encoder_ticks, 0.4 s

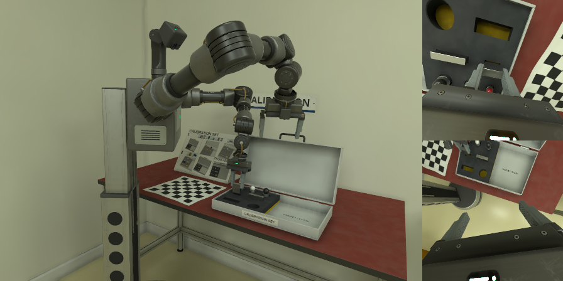R joints 126 48 -109 107 -71 34 70, 499 -275 401, 3 34 -94, 100 -9 0, 110. L joints 94 10 -123 111 -53 -4 63, 413 78 93, -6 -9 -99, -82 57 0, 40. Torso joints 804. Base. Camera 231 -1227 553, 4 98 -19, 100 -3 3
3486,2597,805,3266,1236,2431,2840,110,3123,2160,649,3315,1447,1997,2760,40,804,0,0,2048

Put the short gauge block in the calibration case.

3486,2597,805,3266,1236,2431,2840,110,3118,2160,648,3309,1448,1997,2755,29,804,0,0,2048
